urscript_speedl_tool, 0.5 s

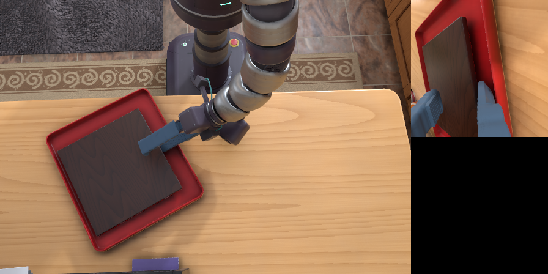R -112 962 293, -71 68 -19, 60 72 34, 60. Camera 986, 0 95 31, 100 0 0

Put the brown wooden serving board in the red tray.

speedl(in_tool([0.005, 0.005, -0.029, -0.55, -0.01, -0.10]), a=5)
rq_move(123)
